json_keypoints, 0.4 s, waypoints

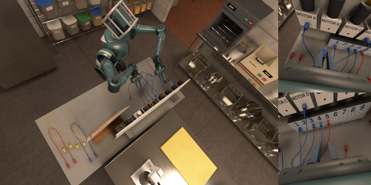R 408 -229 133, 67 -31 -68, -43 -90 -1, 24. L 569 -63 171, 66 -32 -68, -44 -90 0, 13. Base. Camera 449 -836 1267, -2 44 -90, 89 42 19
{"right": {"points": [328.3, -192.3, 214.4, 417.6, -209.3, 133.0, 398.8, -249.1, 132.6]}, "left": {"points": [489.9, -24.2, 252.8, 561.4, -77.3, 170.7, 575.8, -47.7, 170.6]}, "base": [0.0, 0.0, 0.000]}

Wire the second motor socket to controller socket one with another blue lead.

{"right": {"points": [329.2, -192.6, 214.3, 418.2, -210.3, 132.9, 399.3, -250.0, 132.6]}, "left": {"points": [533.2, -54.0, 252.1, 607.8, -101.5, 170.4, 616.6, -83.5, 170.4]}, "base": [0.2, 0.0, 0.000]}
